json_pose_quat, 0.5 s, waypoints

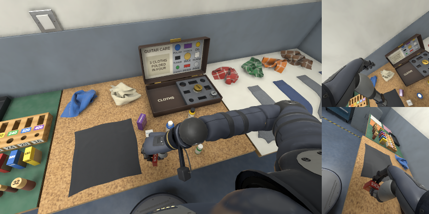R 294 -55 101, 0 1 -100, 42 91 0, 13, tips 15 31 124, 24 59 126, 7 60 125, -10 42 56, -22 41 51. L 500 -95 558, 0 0 -100, -100 0 0, 96, tips 15 12 123, 21 -106 124, 4 -106 125, -13 -107 122, -28 -104 102. Base. Head -18 52. Camera 122 -23 626, 59 -19 -79, -31 -95 0
{"right": {"position": [0.294, -0.055, 0.101], "rotation": [0.001, -0.213, -0.977, -0.003], "gripper": 0.013, "thumb": [0.015, 0.031, 0.124], "index": [0.024, 0.059, 0.126], "middle": [0.007, 0.060, 0.125], "ring": [-0.010, 0.042, 0.056], "little": [-0.022, 0.041, 0.051]}, "left": {"position": [0.500, -0.095, 0.558], "rotation": [0.000, 0.708, -0.707, 0.000], "gripper": 0.096, "thumb": [0.015, 0.012, 0.123], "index": [0.021, -0.106, 0.124], "middle": [0.004, -0.106, 0.125], "ring": [-0.013, -0.107, 0.122], "little": [-0.028, -0.104, 0.102]}, "base": [0.000, 0.000, 0.000], "head": [-0.313, 0.908]}

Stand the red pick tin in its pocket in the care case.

{"right": {"position": [0.402, -0.206, 0.138], "rotation": [0.002, -0.374, -0.928, 0.000], "gripper": 0.000, "thumb": [0.017, 0.046, 0.119], "index": [0.023, 0.052, 0.123], "middle": [0.006, 0.055, 0.123], "ring": [-0.011, 0.042, 0.056], "little": [-0.021, 0.041, 0.052]}, "left": {"position": [0.500, -0.096, 0.558]}, "head": [-0.311, 0.908]}
